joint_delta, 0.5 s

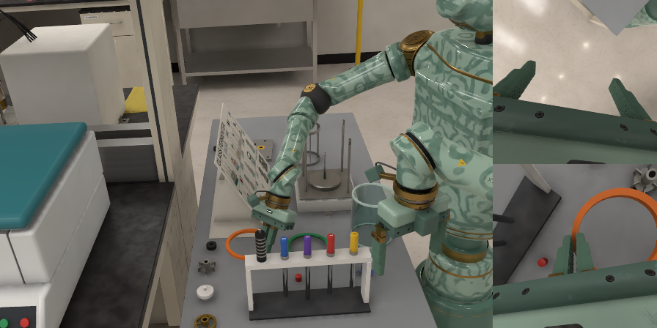R joints 69 24 -94 78 -139 55 15, 559 -69 84, 37 27 -89, 58 -82 0, 6. L joints 92 70 -72 110 143 -132 9, 411 368 369, 0 1 -100, -99 -17 0, 110. Torso joints 399. Base. Camera 821 1002 982, -18 -85 -50, -97 24 -6

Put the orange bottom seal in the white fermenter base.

R611547517622538622486494 B500500500
